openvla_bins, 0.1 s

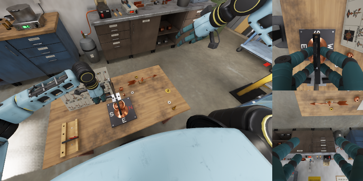R 239 -248 433, -21 -6 98, -94 29 -18, 65, tips 19 -41 131, 19 41 131, -19 40 131, -19 -40 131. L -208 48 546, 0 54 84, -35 -79 51, 5, tips 19 9 130, 19 -12 130, -19 -11 130, -19 11 130. Base. Camera 783, 0 -54 -84

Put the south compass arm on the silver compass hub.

128 128 128 128 128 128 148 128 128 128 128 128 128 128 128 128 128 128 128 128 128 128 128 128 128 0 128 128 128 128 128 128 128 128 128 128 128 128 128 128 128
